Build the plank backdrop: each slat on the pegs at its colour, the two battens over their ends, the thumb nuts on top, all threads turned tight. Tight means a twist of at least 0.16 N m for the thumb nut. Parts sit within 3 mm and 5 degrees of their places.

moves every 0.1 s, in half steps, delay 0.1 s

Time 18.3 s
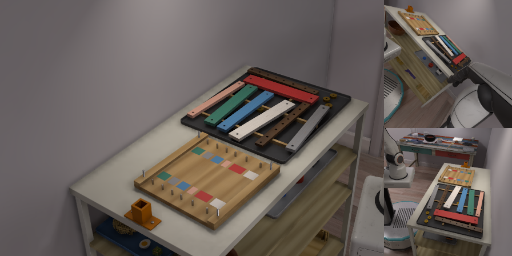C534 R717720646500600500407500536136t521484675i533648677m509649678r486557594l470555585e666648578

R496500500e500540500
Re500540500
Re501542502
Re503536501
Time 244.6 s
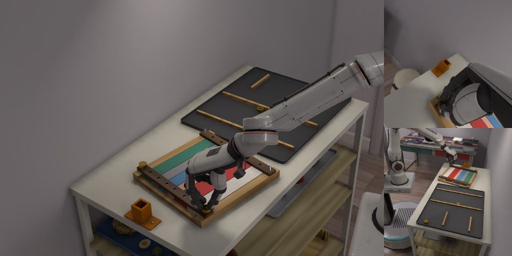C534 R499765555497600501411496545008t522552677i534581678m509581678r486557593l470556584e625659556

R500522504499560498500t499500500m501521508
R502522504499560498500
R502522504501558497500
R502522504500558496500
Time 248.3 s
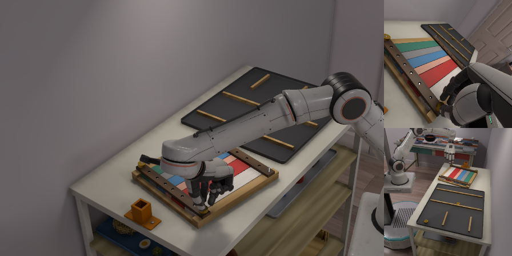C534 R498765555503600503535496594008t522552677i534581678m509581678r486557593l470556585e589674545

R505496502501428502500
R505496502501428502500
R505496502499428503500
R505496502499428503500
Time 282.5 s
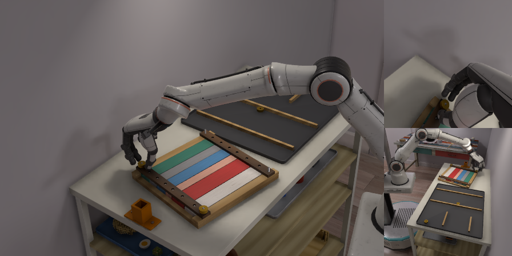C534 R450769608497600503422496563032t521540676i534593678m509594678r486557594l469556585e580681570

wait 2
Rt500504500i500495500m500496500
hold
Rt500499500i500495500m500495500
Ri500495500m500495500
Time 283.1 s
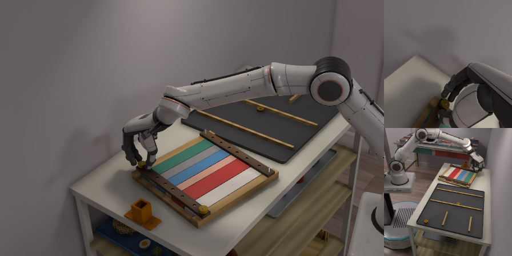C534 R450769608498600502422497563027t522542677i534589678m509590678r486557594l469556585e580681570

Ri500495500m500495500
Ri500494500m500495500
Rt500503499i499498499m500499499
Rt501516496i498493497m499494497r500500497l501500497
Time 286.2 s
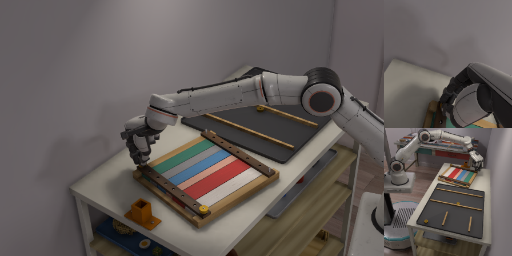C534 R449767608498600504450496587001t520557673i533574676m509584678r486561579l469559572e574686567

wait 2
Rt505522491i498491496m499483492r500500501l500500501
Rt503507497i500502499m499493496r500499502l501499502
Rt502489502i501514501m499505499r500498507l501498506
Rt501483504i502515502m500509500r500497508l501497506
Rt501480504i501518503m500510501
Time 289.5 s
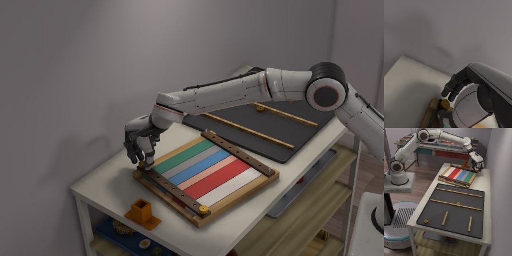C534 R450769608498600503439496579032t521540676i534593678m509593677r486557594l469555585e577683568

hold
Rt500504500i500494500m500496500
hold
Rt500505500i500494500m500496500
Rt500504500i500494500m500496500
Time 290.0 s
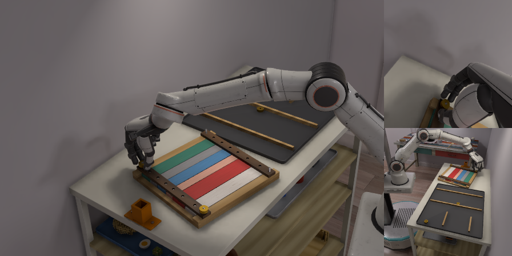C534 R450769608498600503439496579025t521542677i534588678m509590678r486557594l469555585e577683568

Rt500504500i500494500m500496500
Rt500505500i499499499m500501500
Rt500505500m500501500
Rt500506498i499494498m500497499
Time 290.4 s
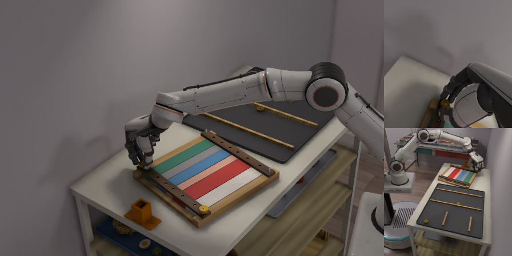C534 R450769608498600503439496579020t521546677i534586678m509588678r486557594l469555585e577683568

Rt502519493i498485496m499489496r500500497l501501497
Rt503532487i497479493m499483493r500500496l501501496
Rt504537485i496478492m499482492r500500496
Ri496482493m499482492r500500496l501501496
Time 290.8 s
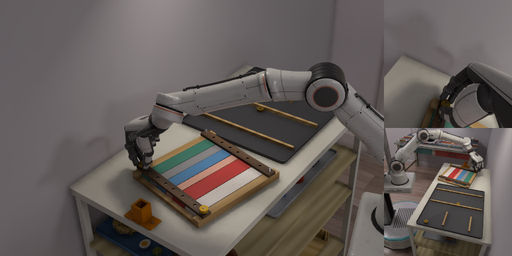C534 R450769608498600503439496579013t522550676i535580677m509586677r486557590l470556581e577683568

Rm499481492r500500496
Rt500527488i497489495r500501496l501501497
Rt500527488r500501496l500501497
R506508504r499501496l500501497
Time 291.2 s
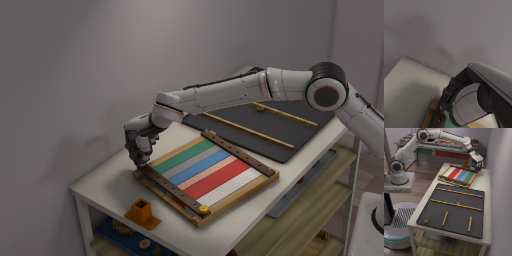C534 R450768608497600503439496579000t526558673i533573675m508586678r486558585l470557577e577683568

Rr499501496l500501497
Rl500501497
Rr500502498
hold
Rr500502499l500500499
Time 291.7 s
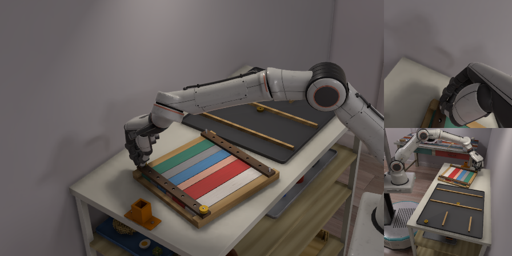C534 R450768608497600503439496579000t526559674i533573675m508586678r486560580l469559573e577683568

hold
R506508504499504498500
R506508504499512498500
R506508504500520500500
R506508504500528500500
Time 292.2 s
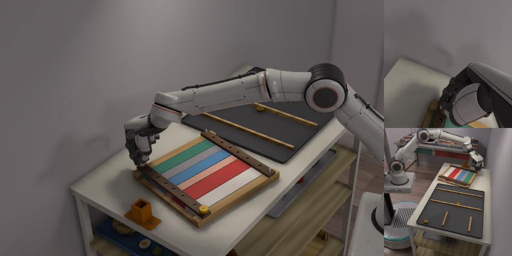C534 R450768608497600503444496582000t525559674i533573675m508586678r486561580l469559572e576684568

R506508504499534498500
R506508504501536497500
R508508503501530497500
R508508503499524498500
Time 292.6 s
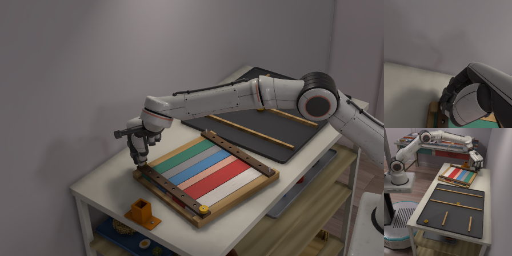C534 R449767608497600504464495593000t523559673i533573675m509586678r486561580l469559572e571689566

R508508503499516498500
R507510501498508496500
Rt502522490i498492497m499484493
Rt502518493i498494498m499486494l501500501
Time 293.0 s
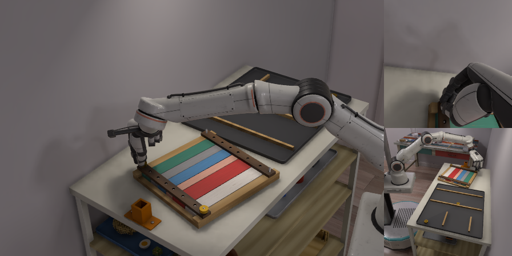C534 R449767608498600504472496596000t523559673i533572675m509586678r486561580l469559572e568693565

Rt501513495i499496499m500488495r499500501
Rt501510496i499498499m500490496r500499502l501499502
Rt500499500i500507501m500497498r500500504l501498505
Rt499486503i501514502m500504500r500498505l501497509
Rt498481503i501518502m500507500r500497510l501498508
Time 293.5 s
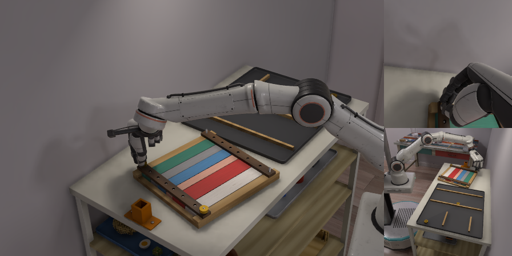C534 R450768608498600504472496596002t523558673i533577676m509587677r486560584l469557576e568693565

R507508501t498478504i501516502m500508501r500498508l500499505
Rt498483503i500508501m500504501r500499506l500500503
Rt500494501i500502501
Ri500499500m500499500l501500501
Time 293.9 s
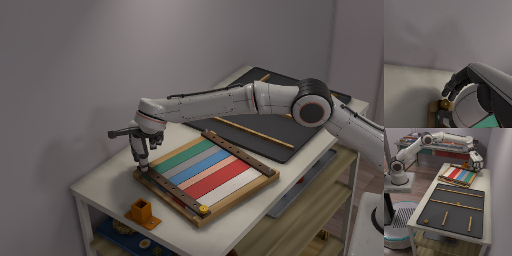C534 R450769608499600503473497596036t521537677i534594678m509594678r486557593l469556584e568693565

Rt500501500
Rt500501500
Rt500502500
Rt500502499
hold
R503494501t500501500
R503488501498500501500
R503482501496500500500
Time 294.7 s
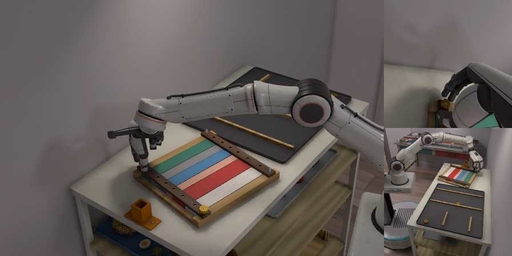C534 R450769608499600503473497596033t521539676i534593678m509593678r486557594l470556585e568693565

R503482503495500498500
R503488503496494500500
R503494503498484501500
R503496503500470500500
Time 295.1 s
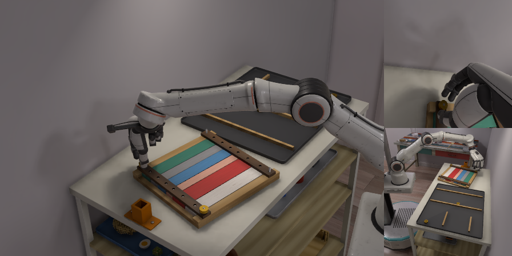C534 R450766608500600500471500596032t521539677i534593678m509593678r486557594l470556585e568693566

R503498501500456500500
R503496501500448500500
R503496501499444503500
R503498501499450503500
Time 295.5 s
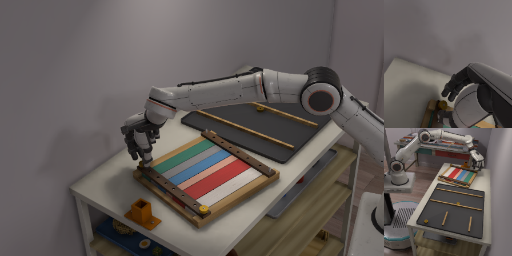C534 R450766608501600500444500583032t521539677i534593678m509593678r486557594l470556585e575685568

R503498501499464503500
R503496501499478503500
hold
hold
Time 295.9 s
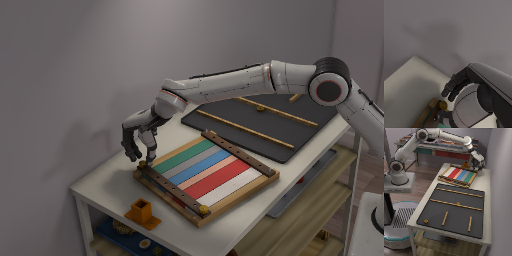C534 R450765608500600500422500563032t521539677i534593678m509593678r486557594l470556585e580681571

hold
R503508501503500503500
R504516500504498505500
R504516500
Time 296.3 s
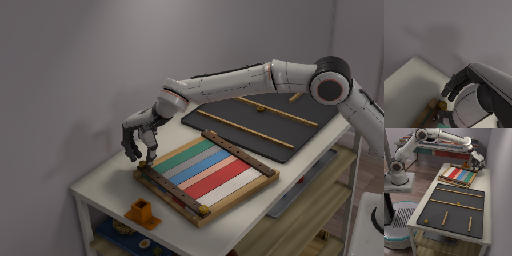C534 R450766609499600501422498562032t521539677i534593678m509593678r486557594l470556585e580681571

R503510501501500502500
hold
hold
R503500501
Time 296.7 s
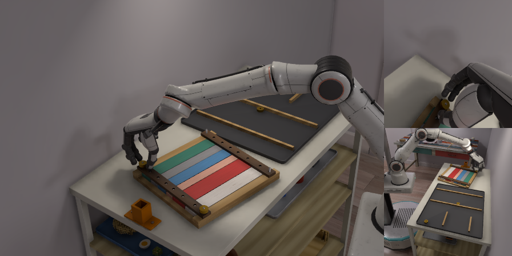C534 R451769609497600502421497562032t521540677i534593678m509593678r486557594l470556585e581680571

hold
Rt501500500
hold
Rt500503500i500497500m500497500
Rt500505500i500495500m500495500
Rt500506500i500495500m500495500
Rt500501500i500495500m500495500
Ri500495500m500499500
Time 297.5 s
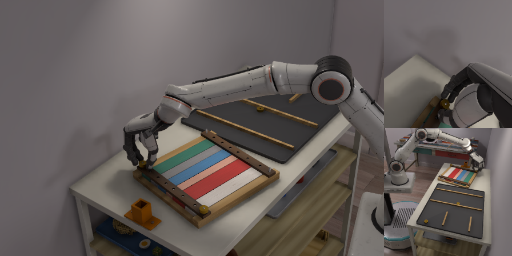C534 R451769608498600502421497562025t521542677i534588678m509589678r486557594l470556585e581680571

Ri500495500
Ri500497500
Rt501512497i499496498m500494498r500500499l500500499
Rt502525492i498491496m499488495r500500496l500500496
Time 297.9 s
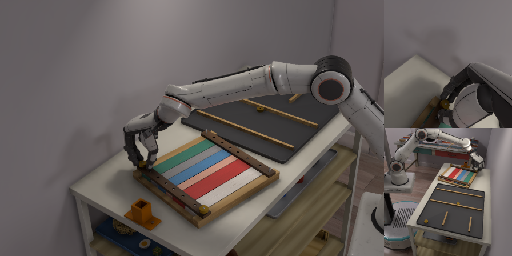C534 R451769609498600502421497562024t521541677i534584679m509588678r486557594l470556584e581680571

Rt502526492i498488496m499487495r500500496l501500496
Rt502523492i498488496r500500496l501501496
Rm500488495r500500496l501501496
Rt503524492i497487496m500487495r500500496
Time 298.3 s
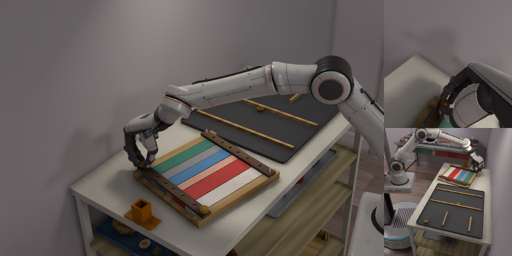C534 R451769609497600502421497562014t521549675i534583678m509585677r486557589l470556580e581680571

Rt503525491i497486495r500501496l500501497
Rt503526491m499486494l500501497
hold
Rt503528489i497485494m499485493r499502498l500501498
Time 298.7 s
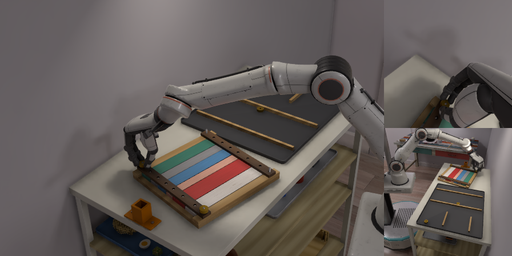C534 R451769609497600502421497562013t522549675i534582678m509585678r486558584l470558575e581680571

hold
Rt503530489r499502498
hold
Rt503531488i496484494m499484493r500501498l500500499
Rt504532487i496483493m499483492r500501498
hold
Rt504534486i496482493m500483492l501501499
R503498501500502500500
R502498499500508500500
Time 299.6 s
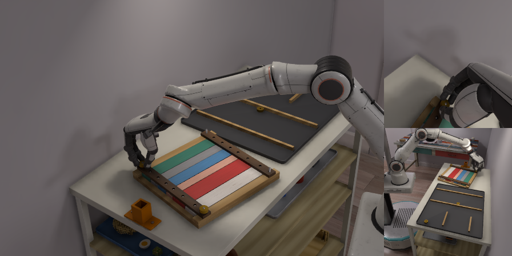C534 R451769609497600502421497562012t521550675i534582678m508584677r486560580l469559573e581680571

R502500499500514500500
R502500499501524502500
R502498499501530502500
R503498501502532499500
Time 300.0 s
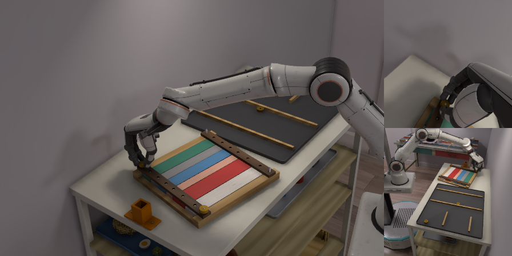C534 R451769608497600502429496570012t520550675i534581677m509585678r486561580l469559572e579681569

R503500501502534499500
R503500501500528500500t509534486i496484493m499481491r500501499
R503500501500520500500
Rt507526489i497487495m499481491
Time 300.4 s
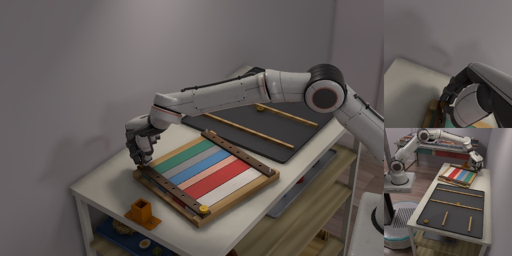C534 R450768608497600503448496585001t517558673i533576676m509584678r486561580l469560572e575685567

Rt508527489
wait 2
Rt507525490
Rt506515494i498495497m499487494r500499502l501499502
Rt505496501i500507501m499499498r500495505l501498504
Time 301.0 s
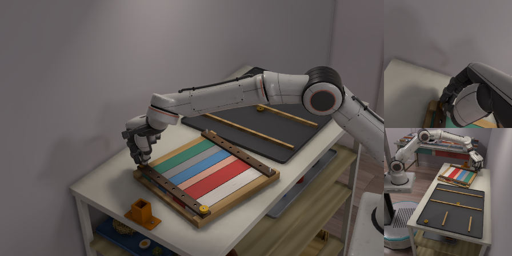C534 R450767608497600504450496587000t517559673i533576676m509584678r486561580l469560572e574686567

Rt504482504i501515502m500508500r500497512l501497510
Rt505480504i501517502m500509500r500498510l501498506
R504510498t504478504i501513501l500499503
R505512496499500498500t504477504i500504500r500500503l500500503
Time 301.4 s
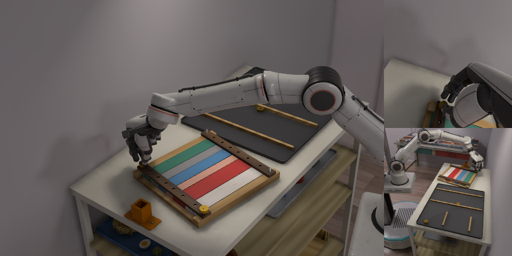C534 R450767609497600504450495587015t519554673i534589678m509591678r486557591l470556581e574686567

R504512494t503478504
Rt500497500
R502500499t499502500l500499502
Rt499505500
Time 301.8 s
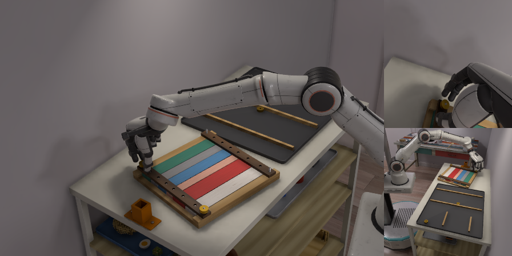C534 R451769609498600503450496587039t523533677i534594678m509594678r486557594l470556584e574686567

Rt499505500
Rt499505499
R503498501t499505499
R504482500t499505499
